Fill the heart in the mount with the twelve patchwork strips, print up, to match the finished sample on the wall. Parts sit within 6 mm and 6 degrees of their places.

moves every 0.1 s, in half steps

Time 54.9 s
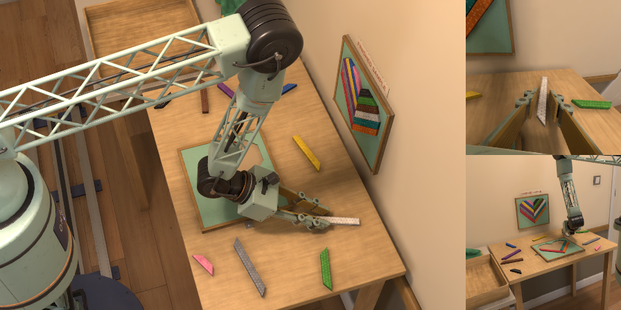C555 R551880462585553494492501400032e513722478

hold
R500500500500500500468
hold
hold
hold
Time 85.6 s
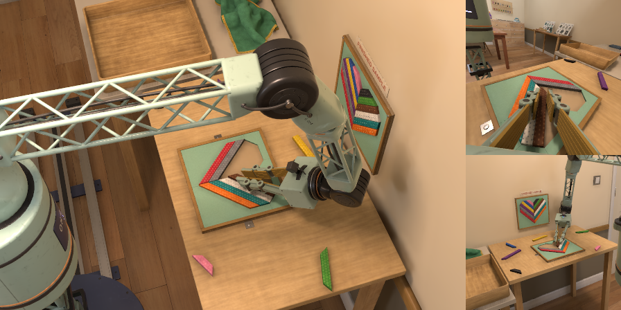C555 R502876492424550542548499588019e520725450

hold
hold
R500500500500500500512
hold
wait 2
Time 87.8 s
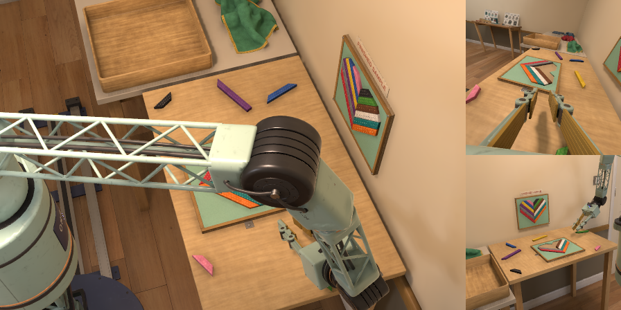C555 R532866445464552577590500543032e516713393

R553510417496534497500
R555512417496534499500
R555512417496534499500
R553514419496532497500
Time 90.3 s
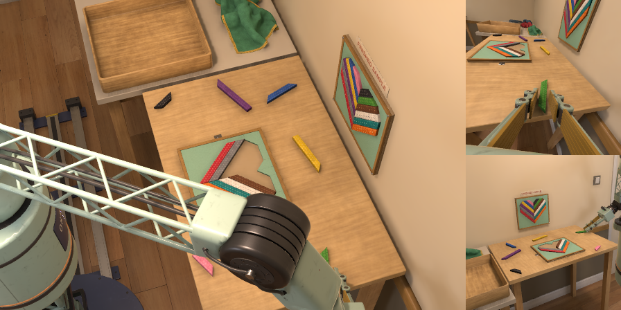C555 R553879415499555584600500501032e508725364

hold
hold
R500500500500500500468
hold
hold
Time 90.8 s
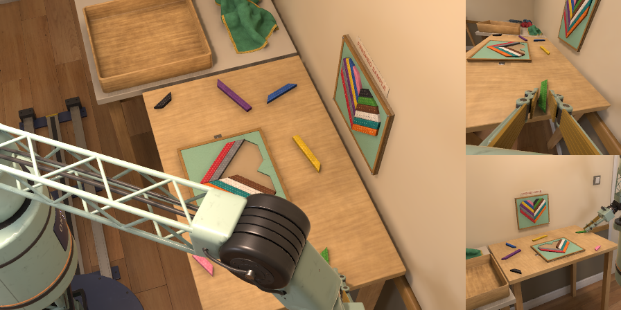C555 R553879415500555584600500501023e508725363

hold
hold
hold
R500494500
R500484500
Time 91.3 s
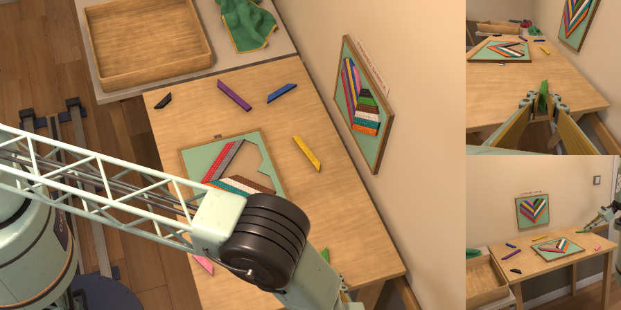C555 R553878415500555584600500500019e508725363

R497472506500504500500
R491462517500510500500
R481460533498520500500
R470464550498532500500
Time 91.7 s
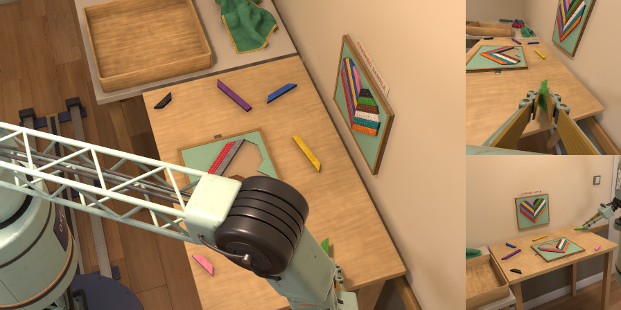C555 R550871420510555583599499488019e507714365

R463472559498540502500
R463482559500540502500
R465488555500536502500
R469492554502534502500
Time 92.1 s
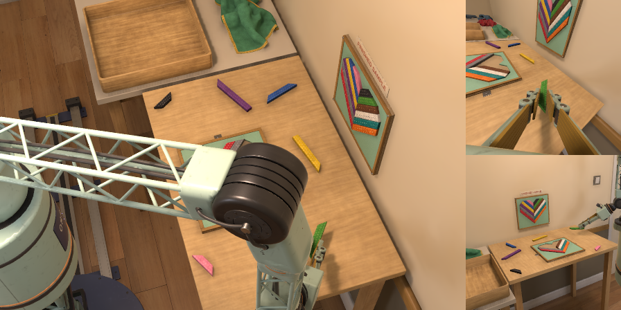C555 R542867433535557574591499458019e507701371

R467494556502536502500
R467496558500538502500
R465494557500538500500
R467496556500538500500
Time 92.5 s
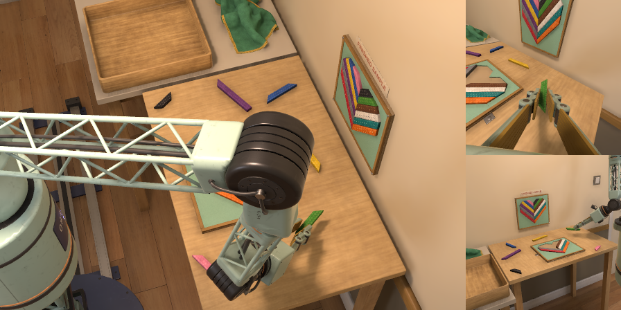C555 R535866445554558561575500434019e511700385

R470498552500538500500
R470500552500536500500
R470500552498536500500
R475500547498534500500
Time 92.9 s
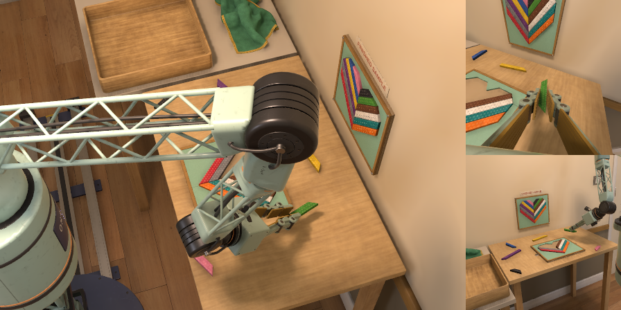C555 R528865456566560545556501417019e517705410

R479500541498532500500
R480502539500530498500
R479502541498528498500
R479502541498528498500
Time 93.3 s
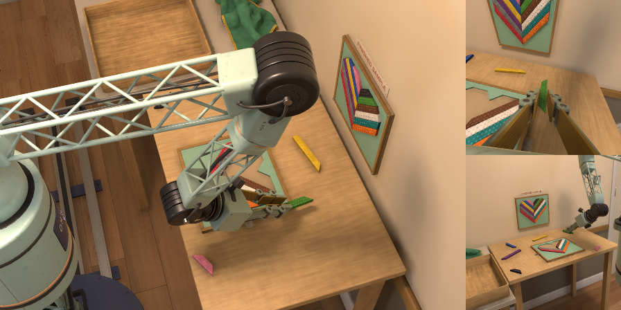C555 R523865464573561531538501408019e519711440

R480502539498530498500
R478504539498530500500
R480504539498530500500
R480504539496530499500
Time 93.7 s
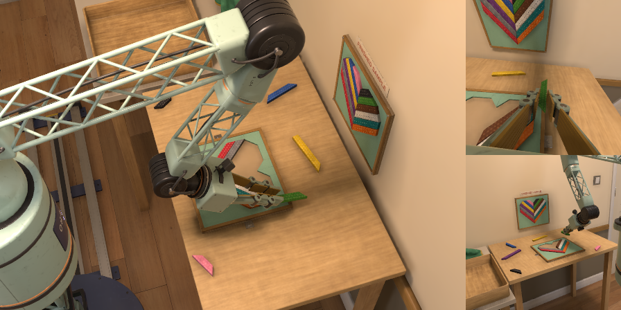C555 R518866472577561517520501402019e513714473

R479504541496530499500
R479504541496532499500
R479504543498532500500
R479504543498532502500
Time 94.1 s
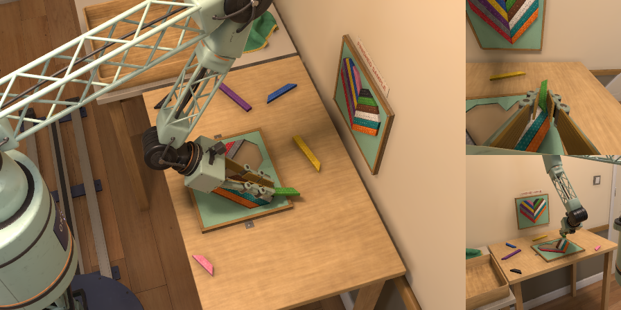C555 R513867480579561501500501400019e499713505

R477504543498530502500
R475506547498532502500
R474508551497536504500
R469506556499540504500
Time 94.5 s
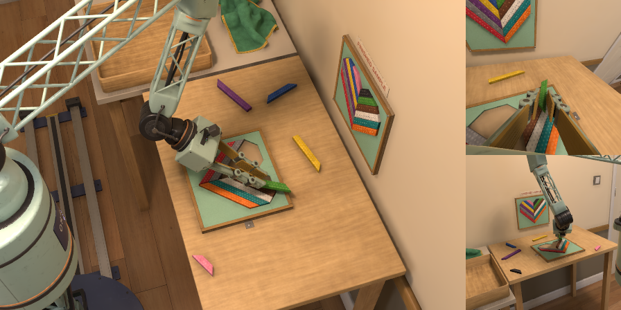C555 R507868488577561483478500403019e480708531

R467504558499540504500
R469506556499538504500
R474506551501532504500
R484504536503520505500
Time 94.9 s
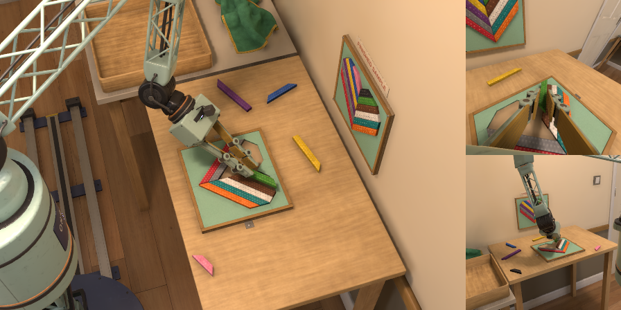C555 R501869498570562464454500411019e460702549

R495502519
R503502509504502503500
hold
hold
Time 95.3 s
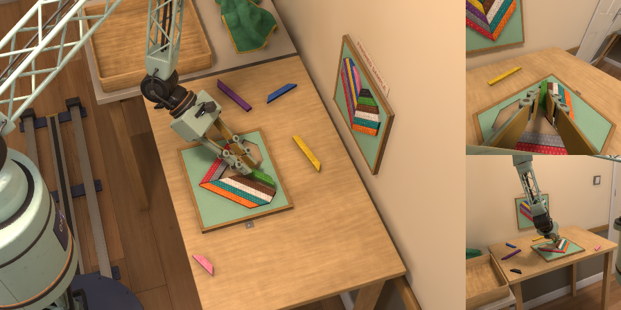C555 R501869500568564463452500412019e458699549

hold
hold
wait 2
R502508498498500498500
R505516497498502498500
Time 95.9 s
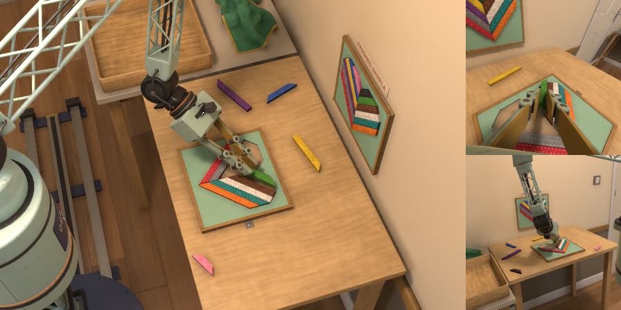C555 R501870500568563463452500412019e458700549

R505520497
R500520498
R500516498
R500512498
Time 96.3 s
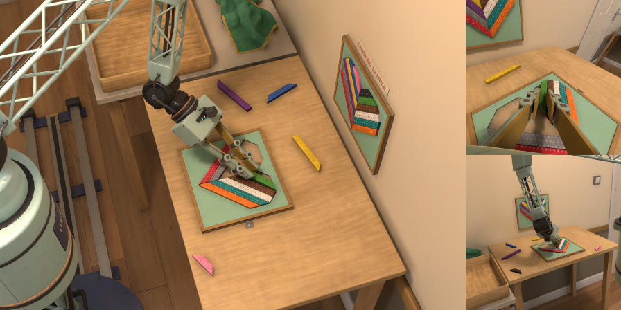C555 R502874499568562462451500413019e459705550

R501506496
R503502496
R501504496498500498500
R498506498497500493500
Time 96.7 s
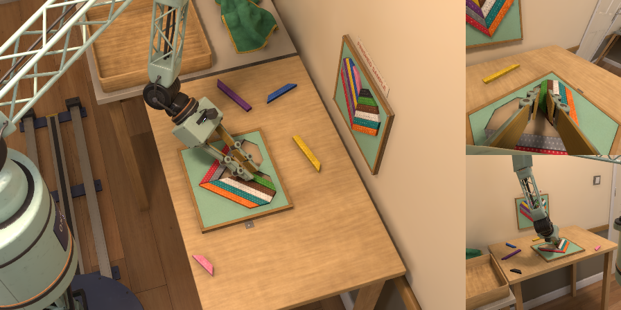C555 R502875498569562462451500413019e460706550

R496506499497500493500
hold
hold
R500500498
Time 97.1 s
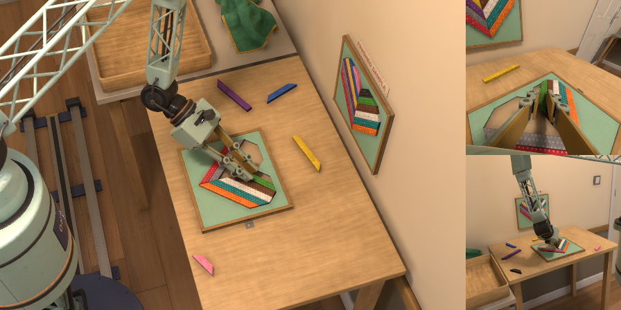C555 R501875498570560461451500413019e459710552

hold
hold
R500500500498502500512
hold
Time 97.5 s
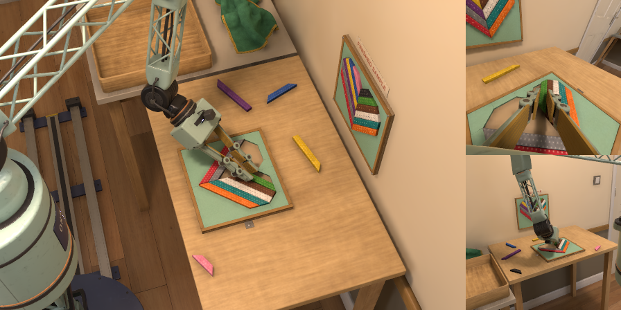C555 R501875498570560461451500413020e459710552

hold
hold
R500498500
R500492500
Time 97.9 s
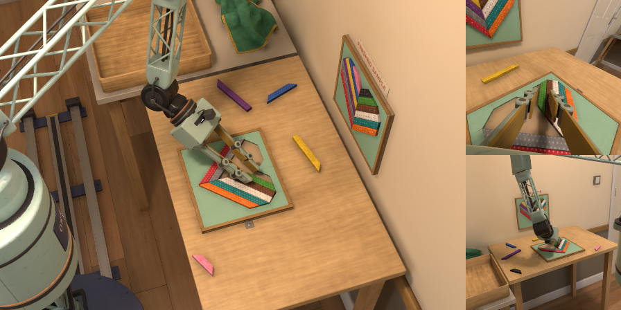C555 R501875498570559460451499413032e459710552

R500482502
R498472514502502502500
R493466529
R488466555501506504500
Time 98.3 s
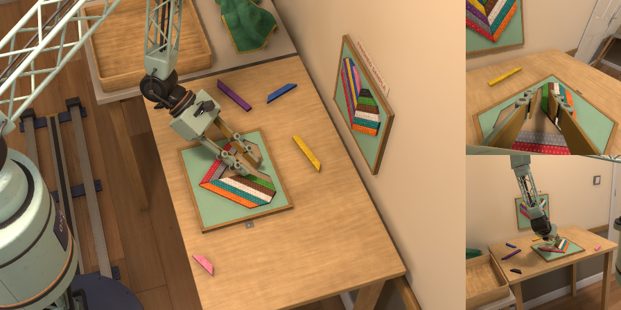C555 R500869502569561460450500413032e456703552

R486472581503510507500
R481482596505512509500
R480490602505512509500
R482494606507512509500
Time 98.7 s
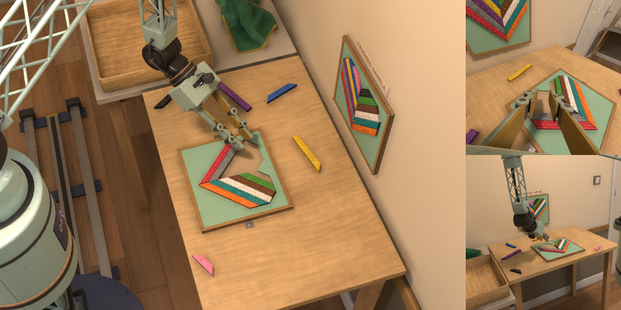C555 R497865523562565456443500418032e444693557

R481496608507512509500
R480500606509512509500
R480504606509512509500
R482508604509512509500
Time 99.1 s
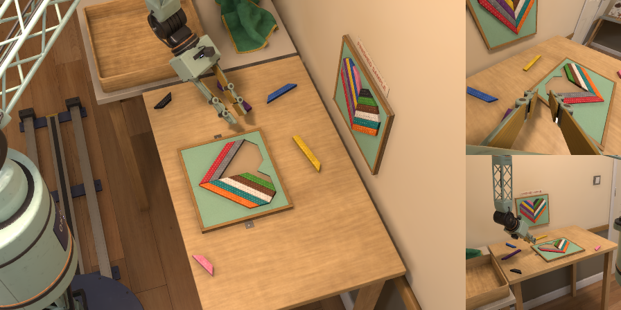C555 R492865547553571454435499424032e435690562

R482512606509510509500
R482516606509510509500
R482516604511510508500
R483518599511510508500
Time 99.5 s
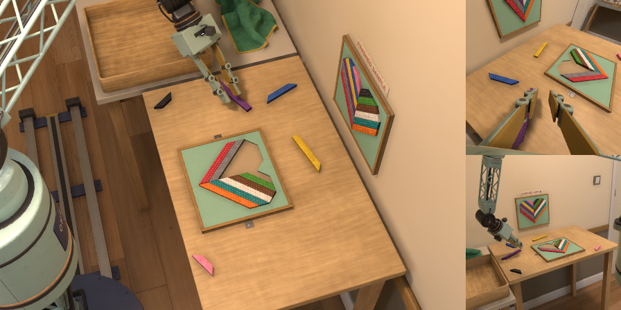C555 R488868570545576453428499431032e429695566

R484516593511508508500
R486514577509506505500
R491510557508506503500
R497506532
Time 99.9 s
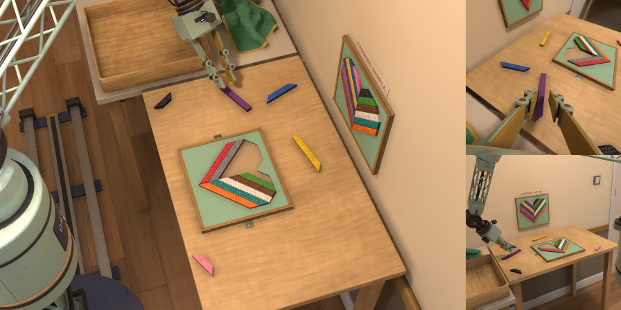C555 R485871585539579453424499435032e427702570

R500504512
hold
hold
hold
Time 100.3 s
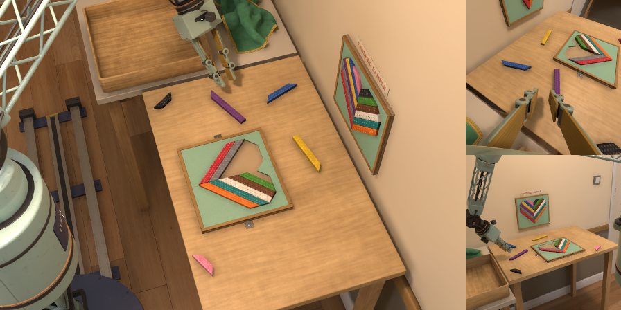C555 R485871586539580454424500435032e426702570

hold
hold
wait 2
R499500496
R494500487502500502500
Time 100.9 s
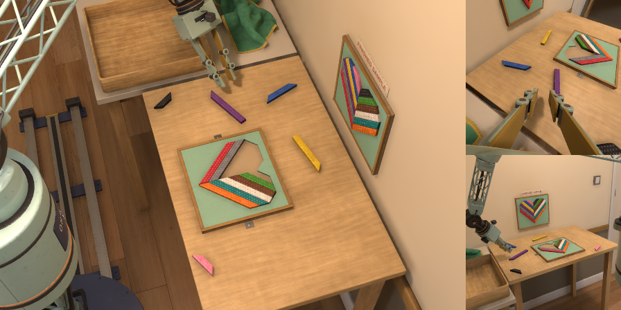C555 R485871586539580455424500435032e426702570

R488500472
R482498457502500502500
R481498455502498502500
R482496461
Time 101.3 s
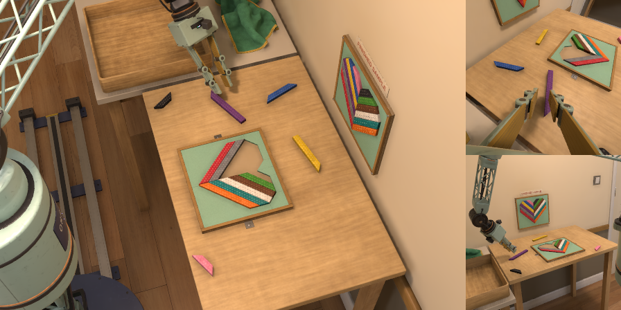C555 R482871578539581457425500434032e427696568

R488498474
R494500487500502502500
hold
hold
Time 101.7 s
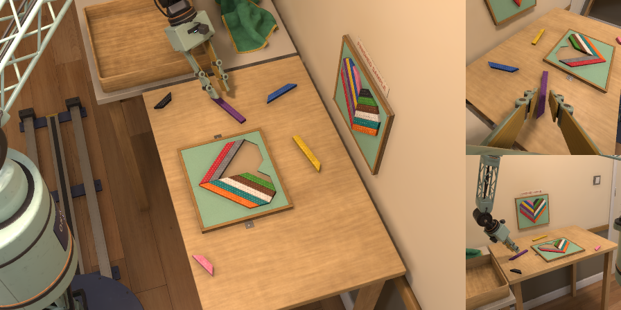C555 R480871574538582457425500434032e427694567

hold
hold
hold
hold
hold
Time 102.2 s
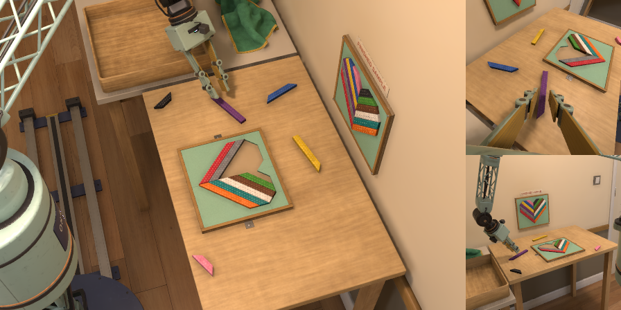C555 R480871574538582457425500434032e427694567

R502510498
R505520495
R507528493500498500500
R505530493
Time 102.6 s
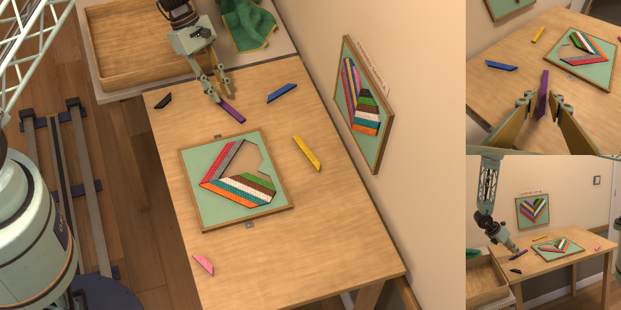C555 R481875573538582457425499434032e428697568

R503524494
R502516498
R500506500
R498504500
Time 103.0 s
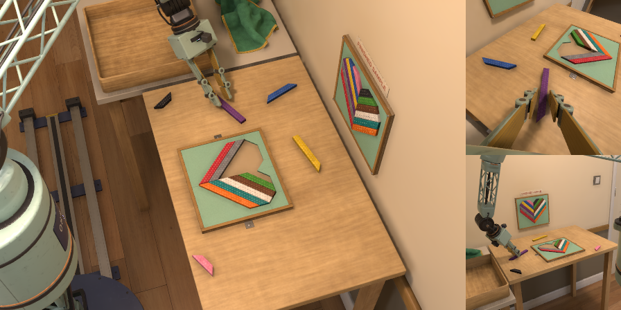C555 R481878573538582457425500433032e429700568

hold
hold
hold
R500500500500500500468
hold
